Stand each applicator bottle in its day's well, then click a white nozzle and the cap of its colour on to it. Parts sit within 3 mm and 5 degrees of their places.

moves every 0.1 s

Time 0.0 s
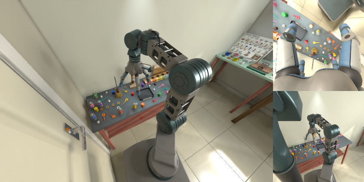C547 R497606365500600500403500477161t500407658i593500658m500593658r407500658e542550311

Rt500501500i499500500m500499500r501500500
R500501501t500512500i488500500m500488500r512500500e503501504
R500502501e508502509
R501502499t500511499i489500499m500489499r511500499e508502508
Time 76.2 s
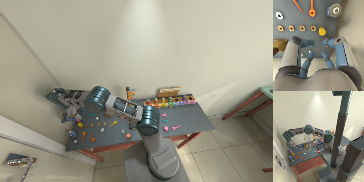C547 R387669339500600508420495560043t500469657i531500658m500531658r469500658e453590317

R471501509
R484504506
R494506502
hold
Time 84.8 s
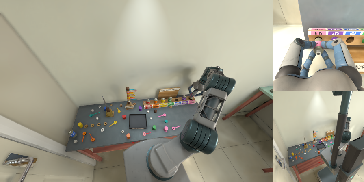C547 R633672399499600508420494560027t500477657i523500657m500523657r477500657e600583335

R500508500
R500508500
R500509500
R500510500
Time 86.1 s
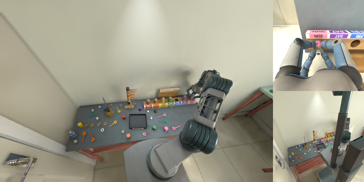C547 R633681399499600508420495560028t500476657i523500657m500523657r477500657e600586337

Rt500498500i502500500m500502500r498500500
Rt500496500i504500500m500504500r496500500
Ri504500500
Rm500503500r497500500
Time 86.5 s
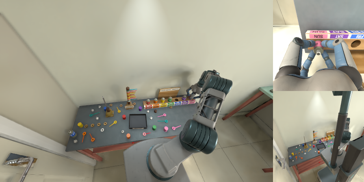C547 R633681399499600508420494560036t500472657i527500657m500527657r473500657e600587337

Rt500499500i502500500m500503500
Rt500499500
Rt500499500i501500500r499500500
hold
R499499500t500498500i502500500m500502500r498500500
R499496500t500498500r498500500
R500491500
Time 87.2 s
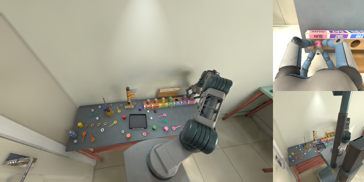C547 R633680399499600508420495560042t500470657i530500657m500531658r470500657e600586337

R500485499
R499481499
R494481497
R487483495
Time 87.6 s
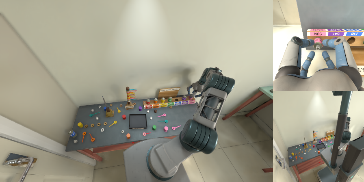C547 R632673399499600508420494560043t500469657i531500657m500531658r469500657e599582335

R476485491
R466487487e484478484
R457490483499500501500e481477481
R452492480e478476480
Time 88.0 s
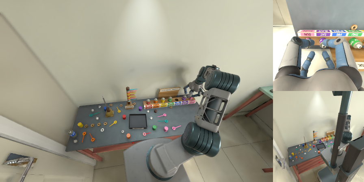C547 R619668393499600508420495560043t500469657i531500657m500531658r469500657e592573328

R449495480e476476481
R447497481499500500500e476481482
R447498481
R447499481
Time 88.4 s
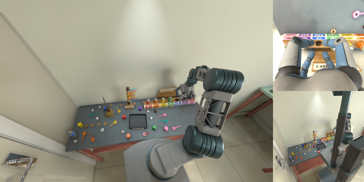C547 R596666385500600507420495560043t500469657i531500657m500531658r469500657e582564320

R447500482
R447500482
R447501482498499501500
R447501482
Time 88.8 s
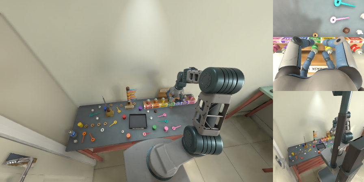C547 R574666377499600507420495560043t500469657i531500657m500531658r469500657e572558315

R447501483499500500500
R447501482499500500500
R447501482
R447502483
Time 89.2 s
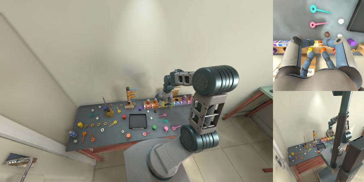C547 R551667369500600506420496560043t500469657i531500657m500531658r469500657e563555312

R447502483
R447502483499500500500
R447502482e481502501
R447502482499500501500
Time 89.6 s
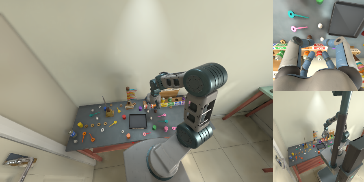C547 R528668361500600505420497560043t500469657i531500657m500531658r469500657e555554311

R448502482499500501500
R447502484
R446502483499499500500
R447502482
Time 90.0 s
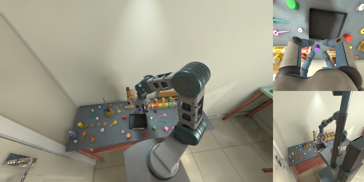C547 R505669354500600504420497560043t500469657i531500657m500531658r469500657e544555314

R447502482499500501500
R447502483499500501500
R447502483
R447502483499500500500
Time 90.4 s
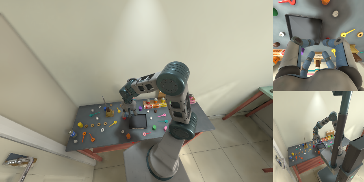C547 R482669346500600503420498560043t500469657i531500657m500531658r469500657e530557317

R447502483e466511503
R447502483
R448502482
R447502483499500501500
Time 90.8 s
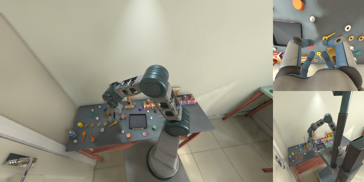C547 R460670338500600502420499560043t500469657i531500657m500531658r469500657e514562318

R446501483
R447501483
R447501483
R447501483
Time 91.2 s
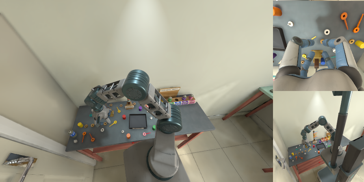C547 R437671331500600501420499560043t500469657i531500657m500531658r469500657e497568318

R447501483499500500500e461520497
R447501483
R447500483
R447499483
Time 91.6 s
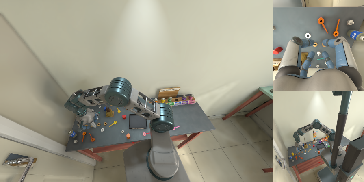C547 R414671323501600500420501560043t500469657i531500657m500531658r469500657e479576316

R447498483500500501500
R447498484
R450497485
R455497486
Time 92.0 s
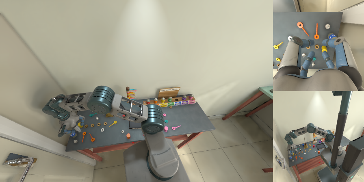C547 R392670317501600500420501560043t500469657i531500657m500531658r469500657e460584312

R463498489
R471500491
R483503495
R493505498
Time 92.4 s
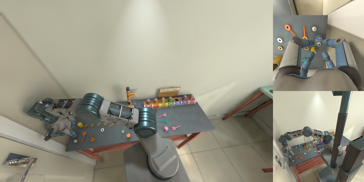C547 R379670313501600500420501560043t500469657i531500657m500531658r469500657e449591308

hold
hold
R500500500
hold
hold
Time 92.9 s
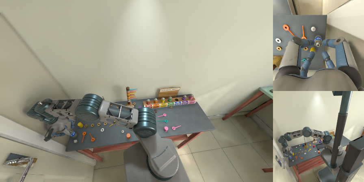C547 R378671313500600500420500560043t500469657i531500657m500531658r469500657e449591308

R501511500
R501522499e498513501
R501526499
R500522500t500505500i495500500m500495500r505500500
